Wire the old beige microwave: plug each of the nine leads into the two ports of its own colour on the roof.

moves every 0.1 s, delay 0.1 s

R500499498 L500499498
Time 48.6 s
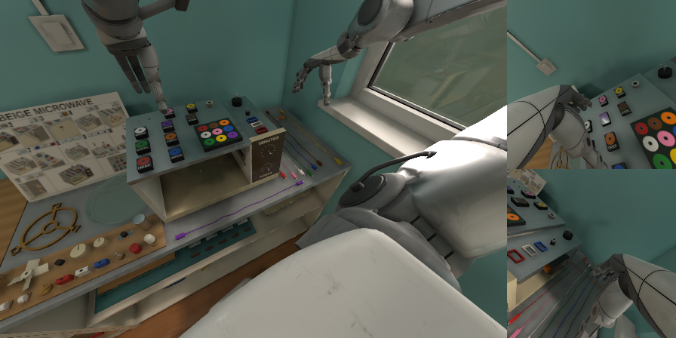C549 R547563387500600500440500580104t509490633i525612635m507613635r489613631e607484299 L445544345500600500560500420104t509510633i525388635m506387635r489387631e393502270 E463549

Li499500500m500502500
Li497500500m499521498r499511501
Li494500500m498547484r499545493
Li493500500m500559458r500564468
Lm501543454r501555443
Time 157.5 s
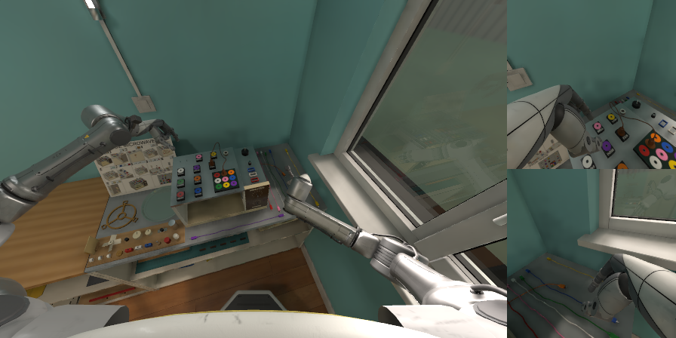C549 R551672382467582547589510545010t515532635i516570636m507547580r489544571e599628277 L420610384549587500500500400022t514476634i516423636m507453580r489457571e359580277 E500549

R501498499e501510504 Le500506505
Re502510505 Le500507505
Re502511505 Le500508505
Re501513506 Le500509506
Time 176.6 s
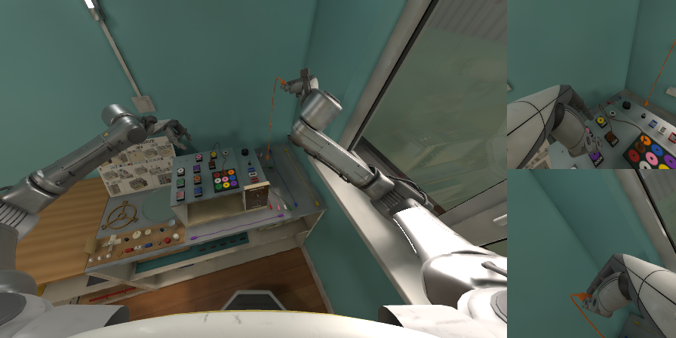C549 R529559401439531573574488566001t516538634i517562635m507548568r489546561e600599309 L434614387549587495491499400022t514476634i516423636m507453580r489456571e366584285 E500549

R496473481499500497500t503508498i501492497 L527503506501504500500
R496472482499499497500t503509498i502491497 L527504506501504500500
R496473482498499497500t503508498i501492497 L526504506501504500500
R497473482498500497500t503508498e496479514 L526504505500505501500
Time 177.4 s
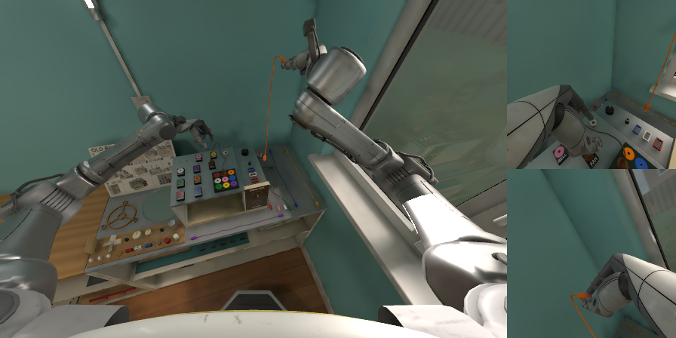C549 R526539387442539571572484567001t517538635i517562636m507548568r489546561e598584319 L455618392547587489478500402022t514476634i516423636m507453580r489456571e379589298 E500549

R500493495t502508498 L526504506500504500500
Rt502508498 L525505506500504500500
L524506505500504500500
L524507504501504500500
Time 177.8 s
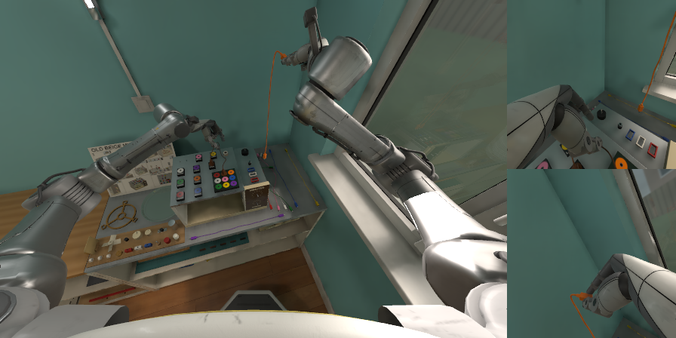C549 R526537386442539571572484567001t516538635i517562636m507548568r489546561e598583319 L466621395546587486472499404022t514476634i516423636m507453580r489456571e386591304 E500549

L523507504501504500500
L523506504500504500500
L523506504500504500500
L523507505501503500500
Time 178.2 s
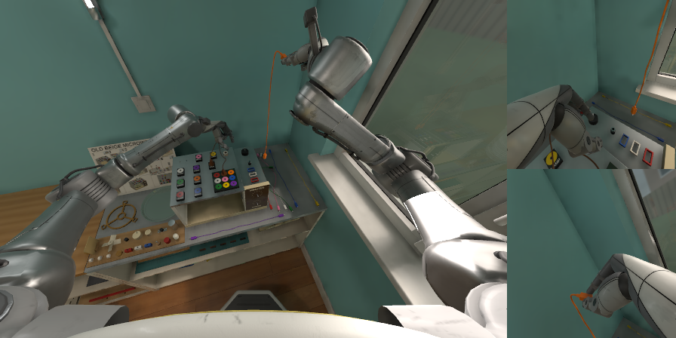C549 R526537386442539571572484567001t516538635i517562636m507548568r489546561e598583319 L476624397546587483466499406022t514476634i516423636m507453580r489457571e393592309 E500549

L523507505501504500500
L523507504500504500500
L522506505500504500500
L522506505501503500500
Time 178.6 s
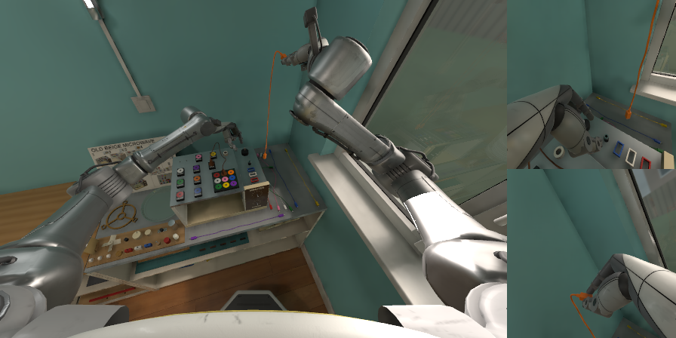C549 R526537386442539571572484567001t516538635i517562636m507548568r489546561e597583319 L485627400545587480460500408022t514476634i516423636m507453580r489457571e402593314 E500549

L523507504501503500500
L523507504500504500500
L523506504500504500500
L523506504501504500500
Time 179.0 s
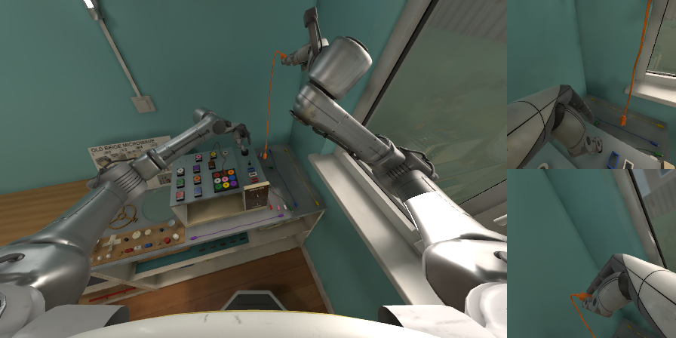C549 R526537386442539571572484567001t516538635i517562636m507548568r489546561e597583319 L495631402543587478455500411022t514476634i516423636m507453580r489456571e411593318 E500549

L522506504501504500500
L520506504500503500500
L515504503500502500500
L510502501
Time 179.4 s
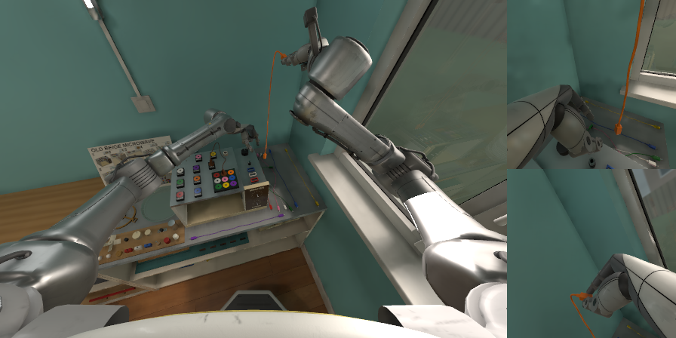C549 R526537386442539571572484567001t516538635i517562636m507548568r489546561e597583319 L503634405542587476451500413022t514476634i516423636m507453580r489457571e419592321 E500549

hold
L500499499501500500500
hold
hold
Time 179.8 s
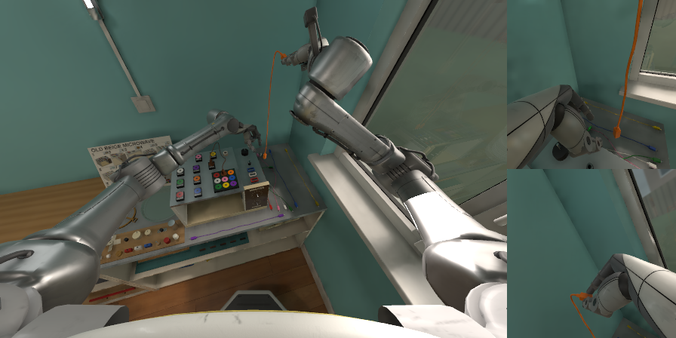C549 R526537386442539571572484568001t516538635i517562636m507548568r489546561e597583319 L504634405542588476450500413022t514476634i516423636m507453580r489457571e421592321 E500549

L500499498
hold
R499499498
hold
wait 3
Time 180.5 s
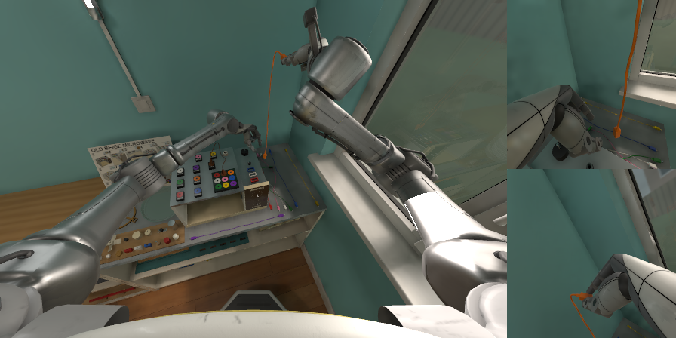C549 R525537386442539571572484568001t516538635i517562636m507548568r489546561e597583319 L504634405542587476450500413022t514476634i516423636m507453580r489456571e420592321 E500549

L503501496t501497500i500503500
L507504492499501501500t501493499i501508499m500500499r500500499
L513508487499502502500t500499500i500502500m500500501r500501500
L516510485499501502500t500497499i500504499m500500501r500500499
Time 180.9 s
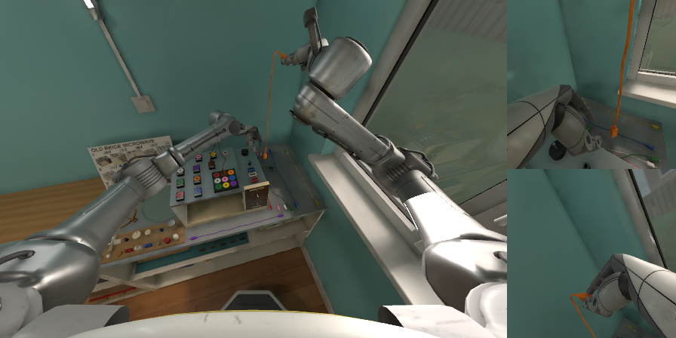C549 R525537386442539571572484568001t516538635i517562636m507548568r489546561e597583319 L507636402541588475449499414015t515471634i517428635m507453580r489457571e422593321 E500549

L517510485499501502500t500502500i499498500m500500501r500500501
L515506487
L511502490t500501501
L506500493
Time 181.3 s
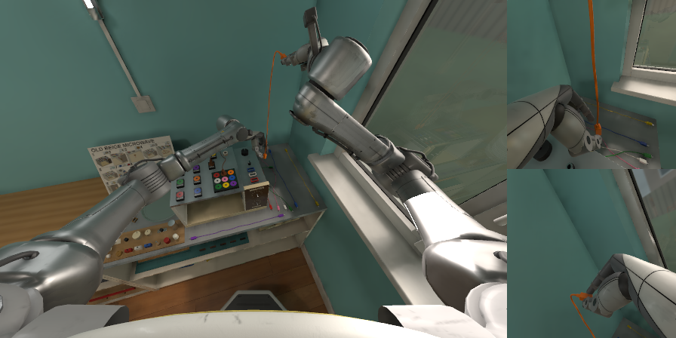C549 R525537386442539571572484568001t516538635i517562636m507548568r489546561e597583319 L513640397539588474448497414017t515473634i516426635m507453581r489457572e424596320 E500549

L503499496
hold
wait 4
L498499498
hold
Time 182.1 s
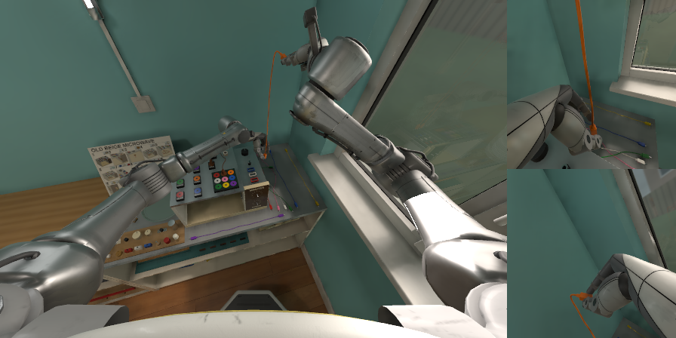C549 R525537386442539571572484568001t516538635i517562636m507548568r489546561e597583319 L514640397539588474448497414016t515472634i516426635m507453581r489457572e424596320 E500549

hold
hold
L500499499500500499500t501496500i500502500
L500499499500500498500t501494500i500504500
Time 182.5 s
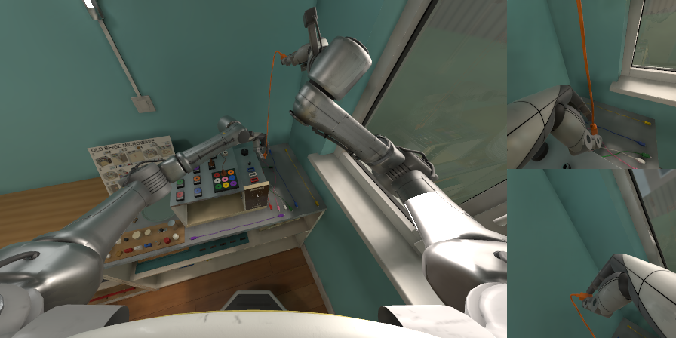C549 R525537386442539571572484568001t516538635i517562636m507548568r489546561e597583319 L514640397539588474448497414016t515472634i516426635m507453581r489457572e424596320 E500549

Le501497501
L499498498t501496500i500504500
L499498498t501496500i500504500
Lt501496500i500504500
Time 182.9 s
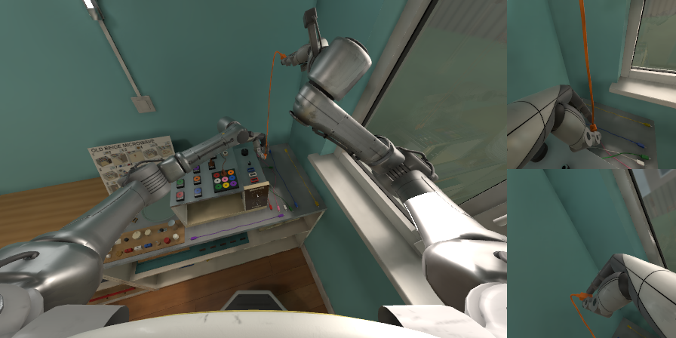C549 R525537386442539571572484568001t516538635i517562636m507548568r489546561e597583319 L514640397540588473448498414007t516465634i517431635m507453581r489457572e424596320 E500549

Lt501496500i500504500
Lt500496500i500504500
Lt501496500i501504500
Li501505500
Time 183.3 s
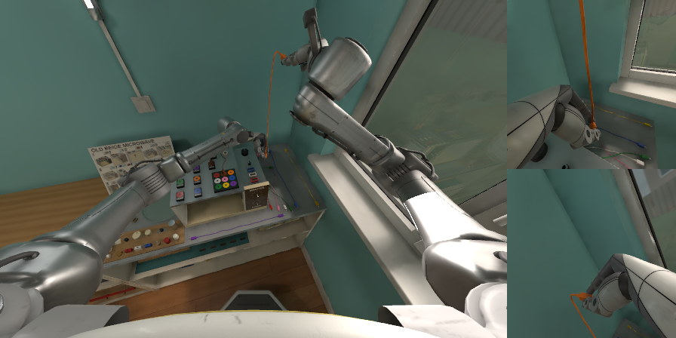C549 R525537386442539571572484568001t516538635i517562636m507548568r489546561e597583319 L514640397540588474448498414001t517461635i517435636m507453581r489457572e424596320 E500549

Lt501495498i501505498m500500499r500500499
Lt501484494i502516494m500500497r500500497
Lt503473488i504526488m500500496
Lt503471487i505528487r500500497
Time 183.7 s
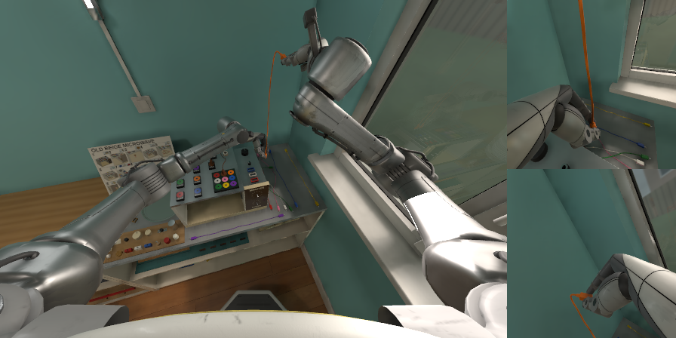C549 R525537386442539571572484568001t516538635i517562636m507548568r489546561e597583319 L514640397540588474448498414000t517459634i518437635m507453578r489457569e424596320 E500549

Lt503471487m500500497r500500497
Lt503472487i503528486m500500497r500500497
Lt503472487m500500497r500500497
Lt503472487m500500497r500500497
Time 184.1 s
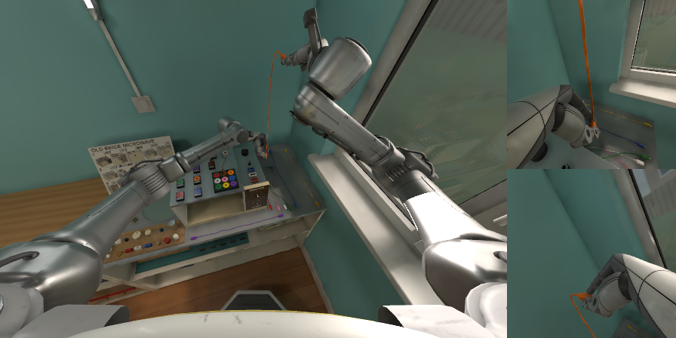C549 R525537386442539571572484568001t516538635i517562636m507548568r489546561e597583319 L514640397540588474448498414000t517459634i517437635m507453574r489457566e424596320 E500549

R499500498 L499498498t503472487m500500497r500499497
R498505494500501501500 L495495497t503472487m500500497r500499497
R497512489500502501500t501507498i501491497 L489492496t503472487m500500497r500499497
R495524482501503502500 L480486493t503472487m500500497r500499498
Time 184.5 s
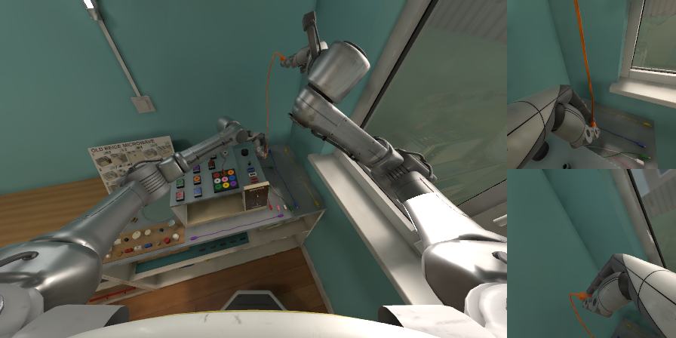C549 R525540384442539572573485566001t516538635i517562636m507548568r489546561e596586318 L512638396540588474449498414000t517459634i517437635m507453571r489456562e421596319 E500549

R493534476501503503500e498530485 L474480490501500499500t503472487m500499497
R492540471501504504500t502508498i502490497e497534482 L469477489t503472487r500498499
R493543470500504504500t502510497i502489496e495536479 L469476490t503472487m500499499
R493544470500504505500t502512496i502487495e494537476 L469481490t503472487
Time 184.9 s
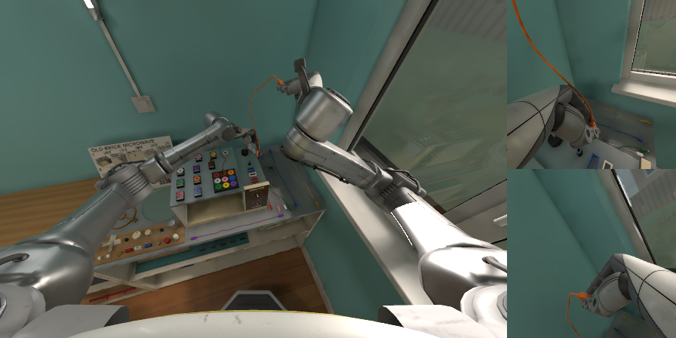C549 R523556374444535576577488562001t516538635i518561636m507548568r489546561e595600311 L500629393541588475449500414000t517459634i517437635m507452568r489454560e409594316 E500549

R493544471500504505500t502514495i502486494e494536474 L468487490499499500500t503472487
R493544471500504504500t502516495i502485494m500500499r500501499 L468495489t503472487
R493545470500505504500t502518494i503483493e483547460 L467500489500500500500t503472487
R493544470500505504500t502518494e475555448 L468503489t503472487
